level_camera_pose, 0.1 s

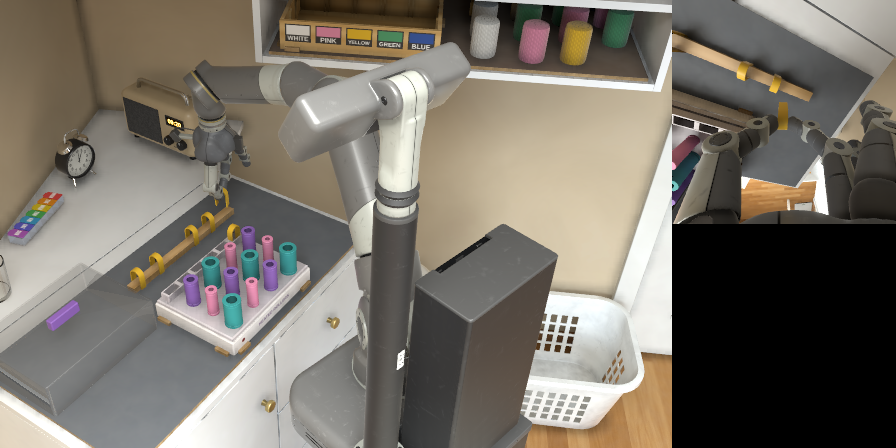R -259 1051 1454, 1 100 6, 21 -6 97, 9, tips 0 -19 175, 30 105 171, 0 13 178, -30 105 171. Base. Camera 1986, 1 62 78, 100 -1 0
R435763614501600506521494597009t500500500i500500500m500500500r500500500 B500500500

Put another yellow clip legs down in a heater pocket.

R436757604499600506487494599000t500508497i500494504m500488495r500492504
